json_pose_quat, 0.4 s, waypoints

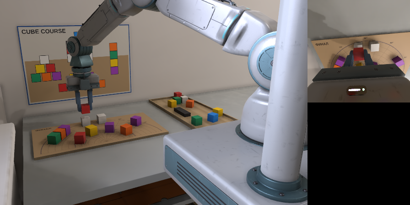R 659 291 78, 1 0 -100, -1 -100 0, 29. Base. Camera -318 469 382, 87 -41 -29, -43 -90 -1
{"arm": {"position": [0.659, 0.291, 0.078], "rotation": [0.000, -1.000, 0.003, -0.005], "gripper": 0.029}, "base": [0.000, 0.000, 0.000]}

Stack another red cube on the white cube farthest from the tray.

{"arm": {"position": [0.660, 0.292, 0.060], "gripper": 0.000}}
